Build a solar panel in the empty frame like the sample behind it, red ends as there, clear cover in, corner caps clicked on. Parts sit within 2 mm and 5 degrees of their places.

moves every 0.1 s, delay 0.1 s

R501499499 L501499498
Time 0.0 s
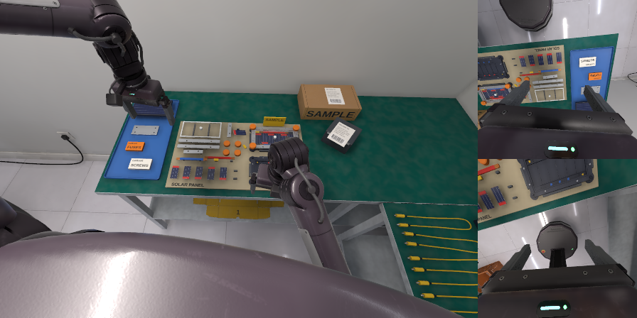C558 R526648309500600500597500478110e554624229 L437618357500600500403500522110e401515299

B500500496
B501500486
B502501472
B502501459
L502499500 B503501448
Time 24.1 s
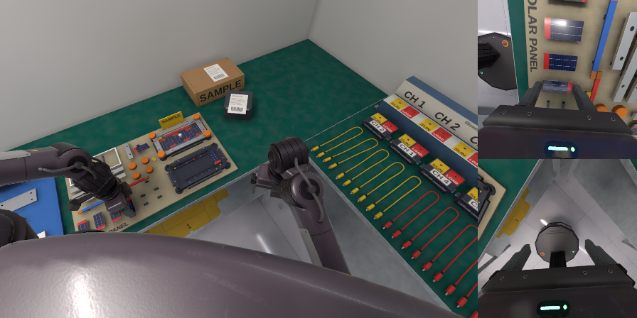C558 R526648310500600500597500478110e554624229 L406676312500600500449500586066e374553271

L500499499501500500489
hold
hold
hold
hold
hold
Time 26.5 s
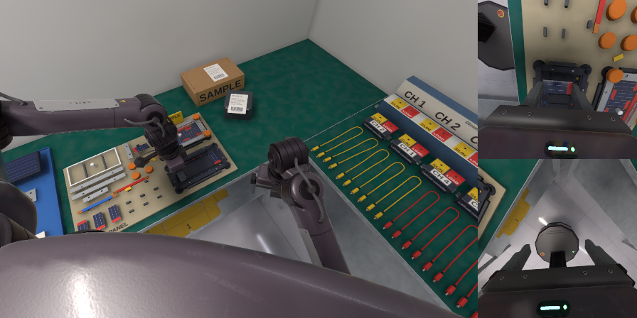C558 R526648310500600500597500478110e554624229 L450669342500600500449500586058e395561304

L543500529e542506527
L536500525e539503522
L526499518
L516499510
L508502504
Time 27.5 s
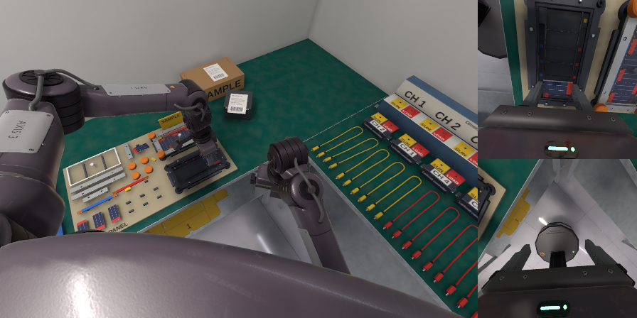C558 R526648309500600500597500478110e554624229 L470671357500600500449500586058e418565318

hold
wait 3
L500504499
L500509499
L501510499
L501508499
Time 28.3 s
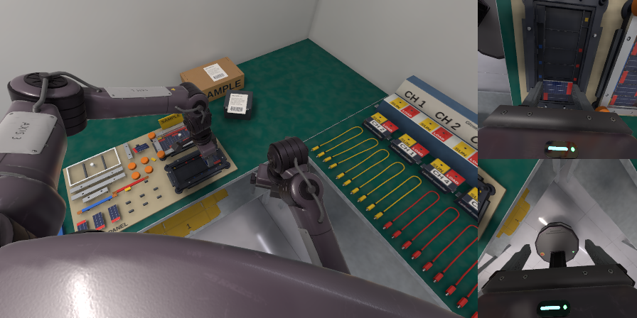C558 R526648309500600500597500478110e554624229 L470673357500600500449500586058e419566318

L501506499
L501503499
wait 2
L500499498500500500510
L500499498500500500505
hold
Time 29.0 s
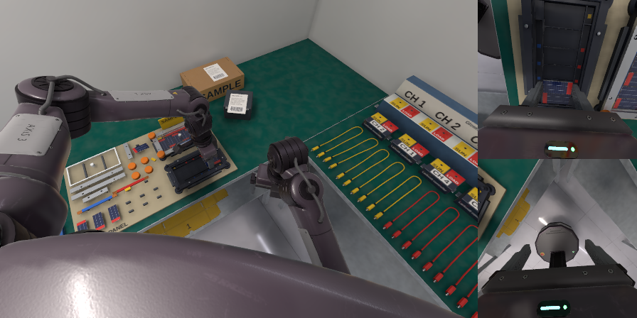C558 R526648309500600500597500478110e554624229 L470676357500600500449500586058e420568318

hold
hold
L501495499
L501491499500500501473
L501492499
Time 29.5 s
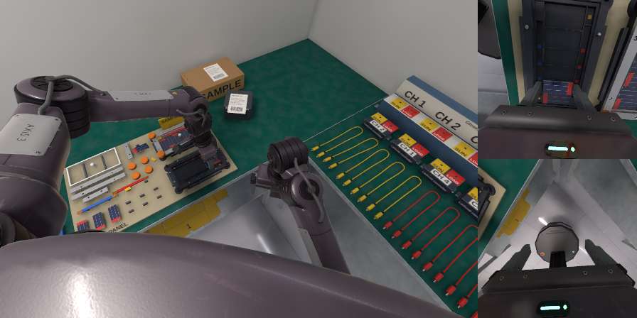C558 R526648309500600500597500478110e554624229 L470675357500600500449500586063e420567318

hold
hold
L500500499
L500504499
L500507499
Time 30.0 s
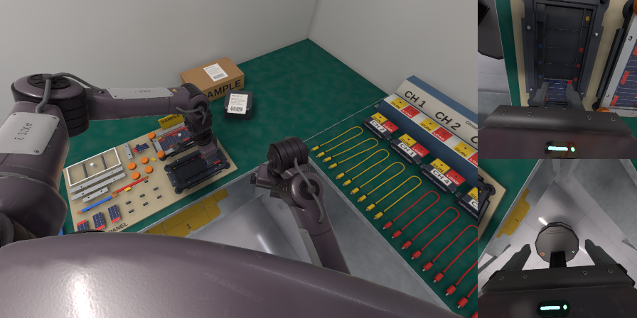C558 R526648309500600500597500478110e554624229 L470674357499600500449500586036e420567318

L501507499
L501505499
L501506499
L501507499
hold
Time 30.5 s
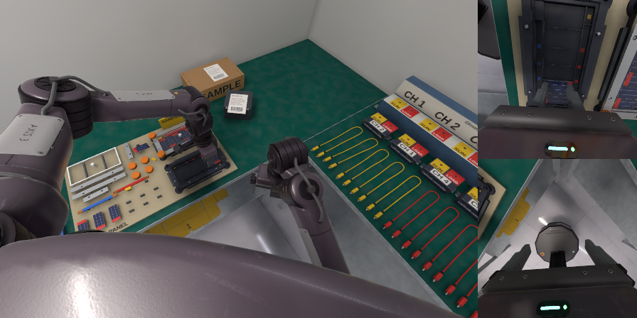C558 R526648310500600500597500478110e554624230 L470676358499600500449500586036e421568319

hold
L501502499
L501497499
L501493499
L499488497501500500530
L494477493
L488470489
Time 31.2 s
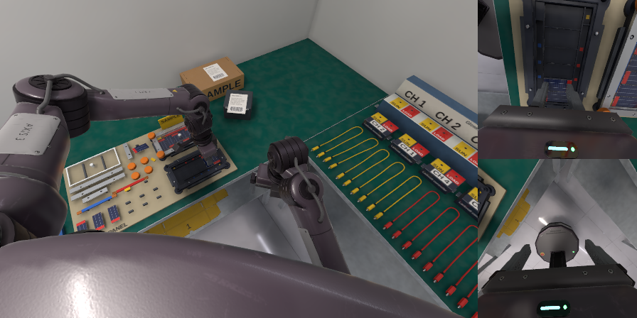C559 R526648309500600500597500478110e554624229 L470674356499600500449500586036e419567317

L477480483500500499500e471486488
L467493476e467490483
L459499470500500499500
L455500468
L454500466500500499500
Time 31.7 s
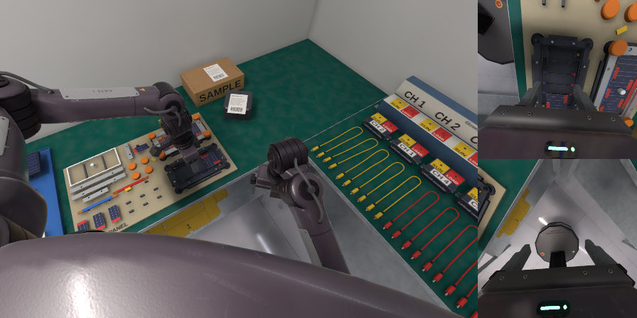C558 R526648309500600500597500478110e554624229 L455666346501600501449499586066e401561309

L454499466500500499500
L454499465500500499500
L454500466
L454500466500500499500
L454499466
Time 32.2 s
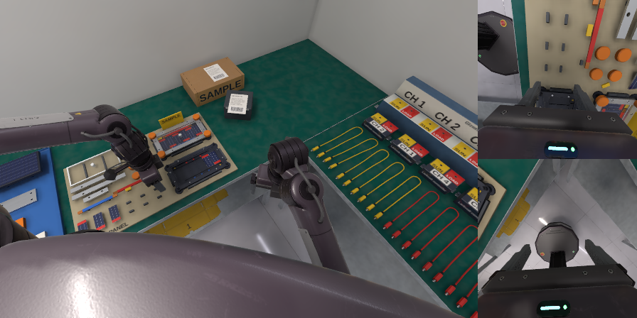C558 R526648310500600500597500478110e554624229 L429666328503600501449500586066e380556286

L454499466501500499500
L455499467501500499500
L458499469500500499500e491489457
L465500473500500499500e496491465
L475499482e498494476
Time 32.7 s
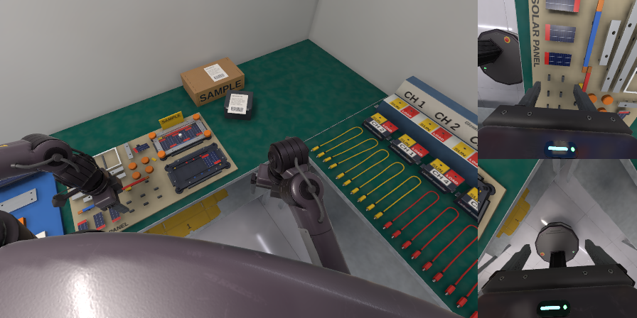C558 R526648310500600500597500478110e554624230 L403666311505600502449501586066e372549259

L484499489
L493502494
L498503497
hold
L501500499
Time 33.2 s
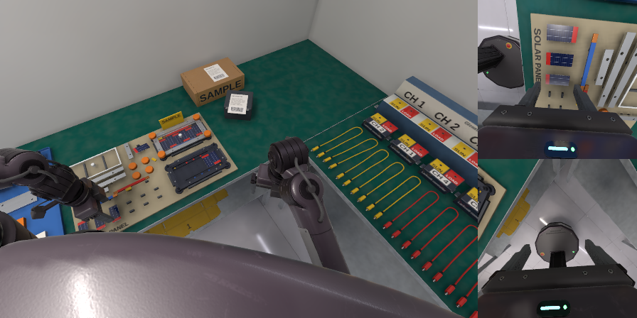C558 R526648310500600500597500478110e554624230 L395667305505600502449501586066e371547252

hold
hold
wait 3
L502509499499500503500
L503518499498500505500
L502518500
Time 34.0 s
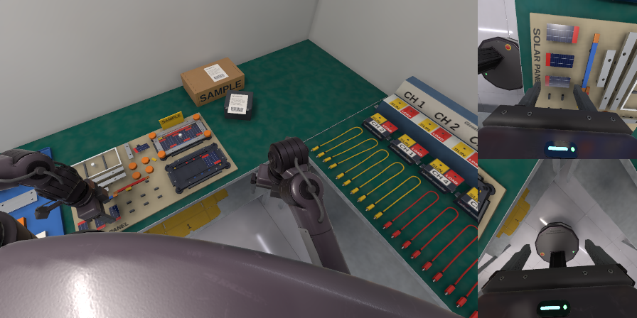C558 R526648310500600500597500478110e554624230 L395670305502600501449501586066e371548254

L501514500500499502500
L501509498
L500505498500500500500
hold
hold
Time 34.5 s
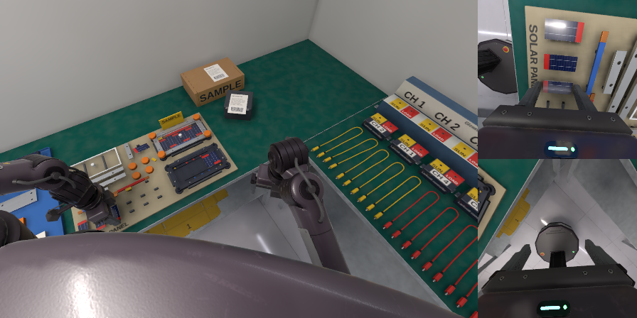C558 R526648310500600500597500478110e554624229 L395676305500600500448500586066e372550261

L501499499500500500489
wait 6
L501499499500500500496
hold
hold
L501495499
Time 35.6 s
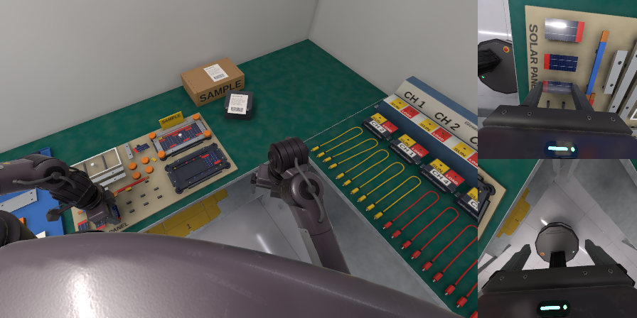C558 R526648310500600500597500478110e554624229 L396676305500600500448500586058e372550262

L502489500
L507484503
L513481508
L525487517
L536496525
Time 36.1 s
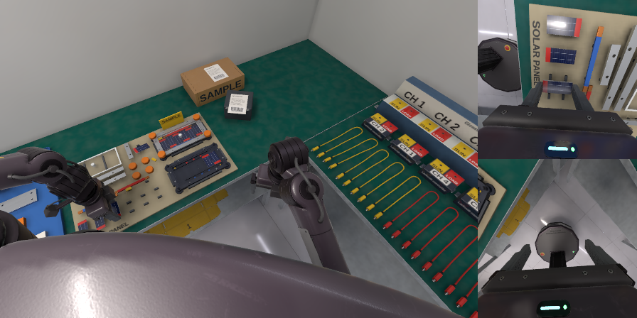C558 R526648310500600500597500478110e554624230 L399670307500600500448500586058e372549260

L544499531
L549498533
L550498534
L550497533
L550497533e530508549
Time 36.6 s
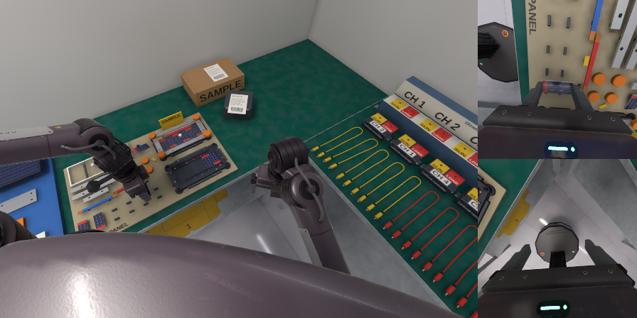C558 R526648310500600500597500478110e554624229 L423669324500600500448500586058e379556282

L550498534
L550499535
L550500533
L545500530
L539500526
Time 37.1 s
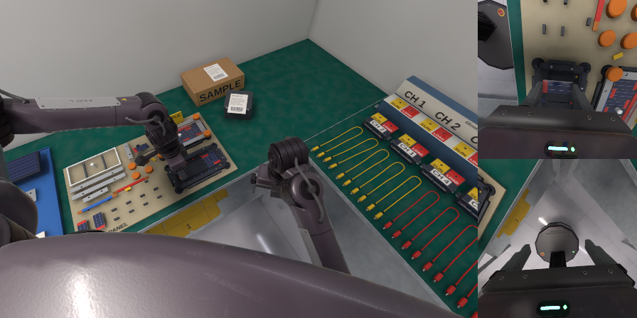C558 R526648309500600500597500478110e554624229 L450668343500600499448501586058e398561307

L528500518
L518500511
L508502505
L502504501
L500503499
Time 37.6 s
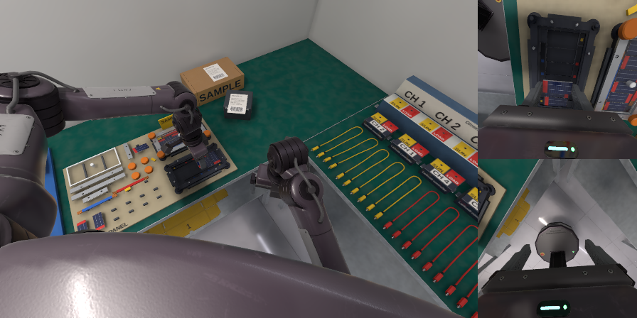C558 R526648309500600500597500478110e554624229 L464669353500600500448500586058e411564315

L500501498
L501500498
L501500499
hold
hold
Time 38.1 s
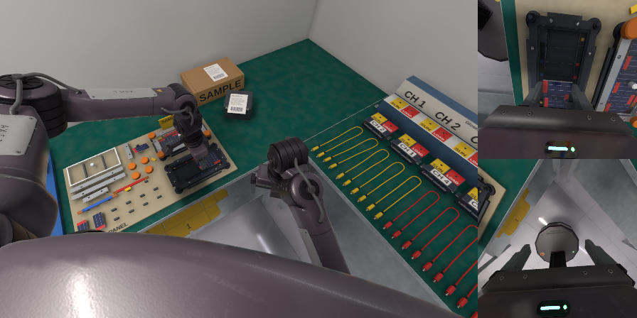C558 R526648309500600500597500478110e554624229 L464671353500600500448500586058e412564315

hold
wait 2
L500504499
L500509499
L500510499
L500508499e507503503
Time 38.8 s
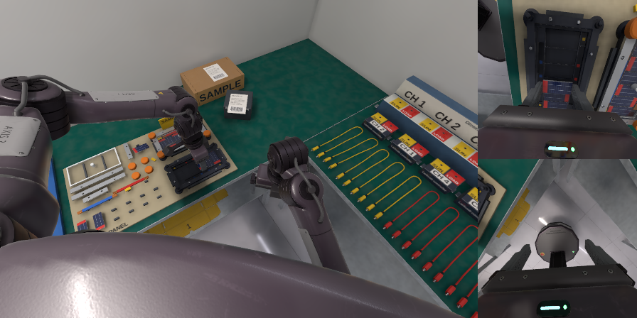C558 R526648309500600500597500478110e554624229 L464674353500600500448501586058e412566315

L501505499e506500503
L502502499
hold
hold
L500499499500500500510
L500499499500500500505
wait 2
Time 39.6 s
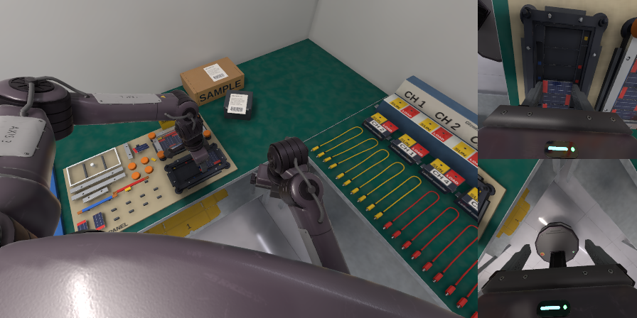C558 R526648309500600500597500478110e554624229 L464676353501600500448500586058e414566315

hold
hold
hold
L501495499
L501491499500500500473
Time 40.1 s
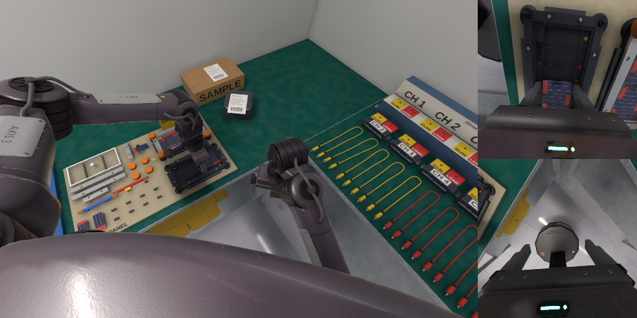C558 R526648309500600500597500478110e554624229 L464676353500600500448501586063e414566315

L501492499
hold
hold
L500500499
L500504498
L500507498
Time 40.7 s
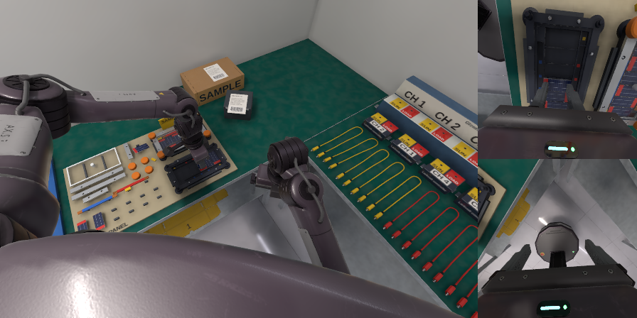C558 R526648309500600500597500478110e554624229 L464674353501600500448501586036e413565315

L501507499
L501505499
L501506499
L501507499
hold
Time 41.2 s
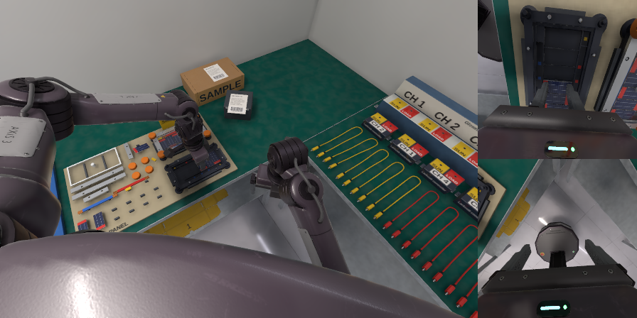C558 R526648310500600500597500478110e554624230 L464676354501600500448500586036e414567316

hold
L501501499
L500495499
L494478501500499501500
L486463503500499502500
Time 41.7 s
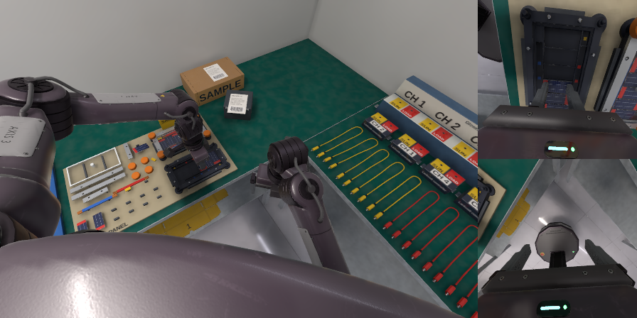C559 R526648310500600500597500478110e554624229 L463675353500600499448501586036e413566315

L475473506499498503500
L464491510497496504500
L455499514497495505500e498495500
L449500517497495506500e500495501
L448499517497495506500e501497500
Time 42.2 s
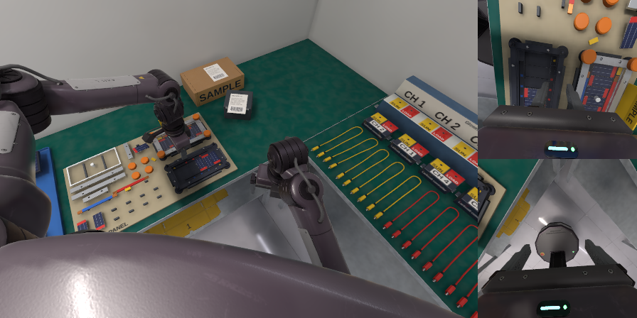C558 R526648310500600500597500478110e554624229 L444666359493600496443500582036e408560314

L449498516498495506500
L449499515498495506500
L450499515498495506500
L454499514498496506500
L460499512498496506500
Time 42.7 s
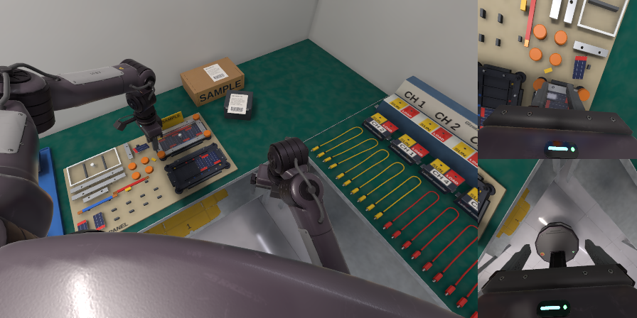C558 R526648309500600500597500478110e554624229 L415666369483598489435497576036e410560314

L472499509499497504500
L483499504500499503500
L492500501
L498501499
L500501498500500500500
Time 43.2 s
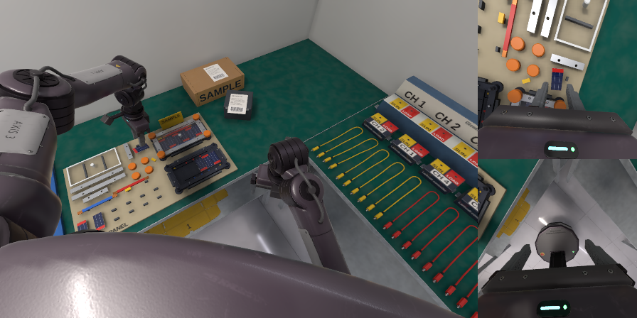C558 R526648309500600500597500478110e554624229 L404667373478597487433495574036e416564317

L501500498
hold
hold
hold
hold
L501498497
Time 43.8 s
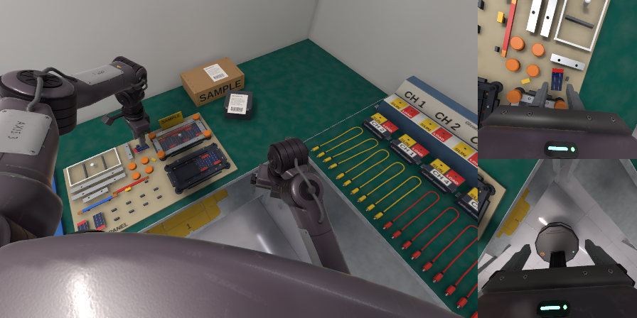C558 R526648309500600500597500478110e554624229 L404667373478597487433495574036e416564317

hold
hold
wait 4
L499507496
L497516495
L497516496
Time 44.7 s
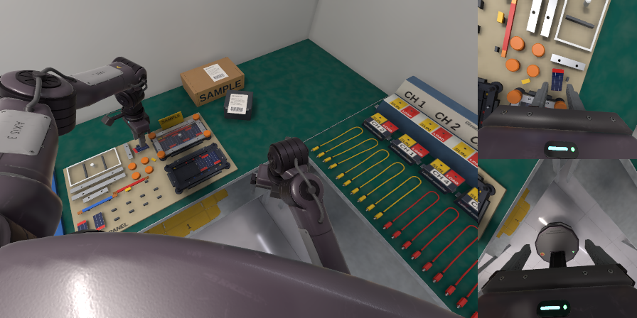C558 R526648309500600500597500478110e554624229 L404668373478597487433495574036e416565317

L498512496
L499508497
L499505496
L500502497
L501501498
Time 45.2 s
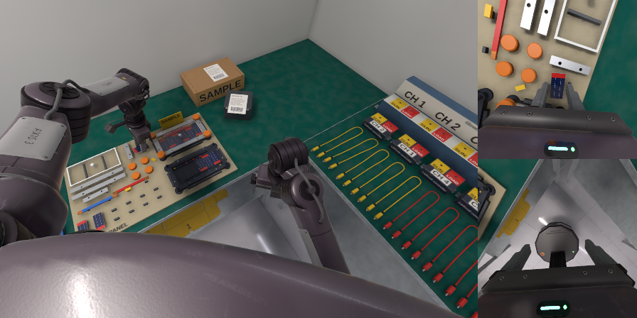C558 R526648309500600500597500478110e554624229 L402675372478597487433495574036e419570317

L501500498
hold
hold
L500498497500500500487
hold
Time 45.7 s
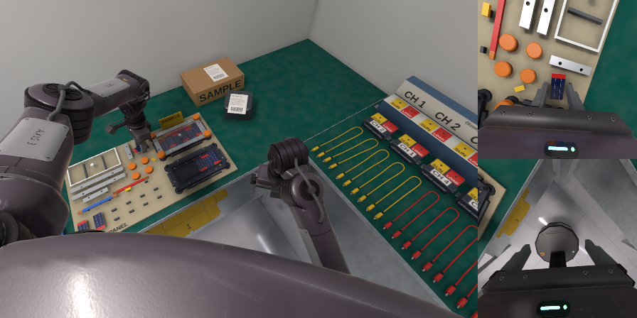C558 R526648309500600500597500478110e554624229 L402676372478597487433495574036e420571317

hold
hold
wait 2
L501499498500500500495
hold
hold
